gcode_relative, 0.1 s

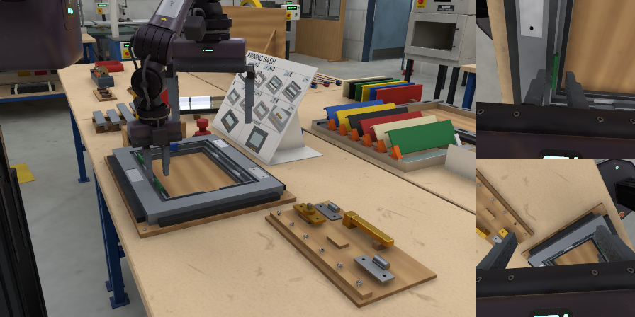R 377 -245 267, 0 0 -100, -96 26 0, 110. L 276 -19 74, 0 0 -100, 96 26 0, 26. Base. Camera 298 -898 452, 17 91 -37, 98 -19 0

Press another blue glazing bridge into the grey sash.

T2 G91 G1 X7.7 Y19.3 Z5.3 A-0.1 B-0.4 C2.3 S26.4
